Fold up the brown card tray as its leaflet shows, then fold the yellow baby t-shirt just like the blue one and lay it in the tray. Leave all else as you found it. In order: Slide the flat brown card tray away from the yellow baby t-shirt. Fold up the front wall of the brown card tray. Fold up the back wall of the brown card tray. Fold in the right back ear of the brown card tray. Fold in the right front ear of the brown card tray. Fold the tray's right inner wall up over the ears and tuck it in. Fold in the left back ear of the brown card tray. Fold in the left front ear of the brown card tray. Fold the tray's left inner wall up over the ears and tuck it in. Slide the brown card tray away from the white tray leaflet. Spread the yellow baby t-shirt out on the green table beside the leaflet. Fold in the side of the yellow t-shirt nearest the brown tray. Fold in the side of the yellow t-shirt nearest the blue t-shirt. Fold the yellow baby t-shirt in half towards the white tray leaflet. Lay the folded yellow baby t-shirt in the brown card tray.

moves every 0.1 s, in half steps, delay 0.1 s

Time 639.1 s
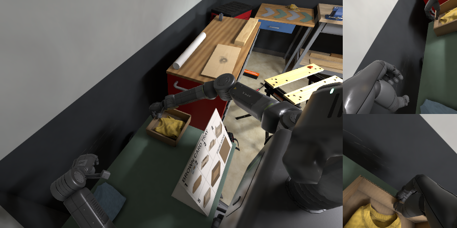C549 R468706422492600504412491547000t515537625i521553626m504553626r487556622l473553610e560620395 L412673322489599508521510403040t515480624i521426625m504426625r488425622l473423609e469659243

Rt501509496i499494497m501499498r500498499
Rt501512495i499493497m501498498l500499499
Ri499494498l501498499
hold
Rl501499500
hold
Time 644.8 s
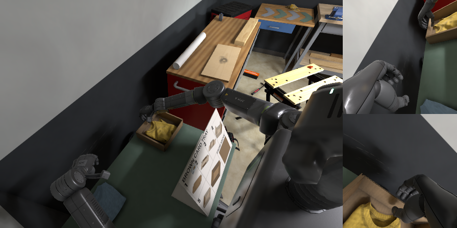C549 R454706416492600504412491547027t515526624i521568625m504567625r487568621l473570610e548623387 L412673321489599508521510403040t515480624i521426626m504426625r488425622l473423609e469659243

R502462499i500501500m500502500r500501500l500501500
R502458499t500499500
R503464497
R503478497
hold
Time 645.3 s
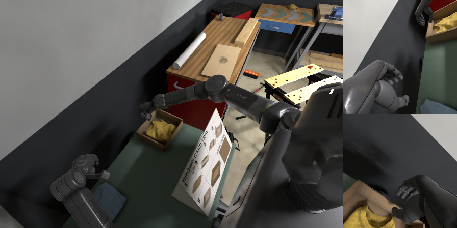C549 R454698416492600504412491547029t515525624i521569625m504569625r487569621l473571610e549617390 L412673321489599508521510403040t515480624i521426626m504426625r488425622l473423609e469659243

hold
R529498472498490494500t500498500i500501500m500501500r500502500l500502500
R555498444495478488500t500497500i500503500m500502500r500503500l500503500
R569496434494474487500t500494500i500506500m500506500r500506500l500506500e549470531
R568498435492474488500t500498500i500502500m500502500r500502500l500502500
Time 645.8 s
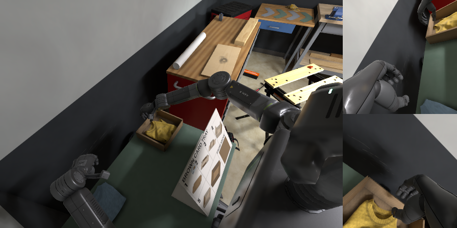C549 R461698409497600502408497538032t515523624i521571625m504571625r487571621l473573610e557613395 L412673322489599508521510403040t515480624i521426626m504426625r488425622l473423609e469659243

R566508439494476490500t500496500i500504500m500504500r500504500l500504500
R562520443495478491500i500502500r500502500
R562526446496480493500t500497500i500503500m500503500r500503500
R558524451495482494500t500498500e528500510
R537512470
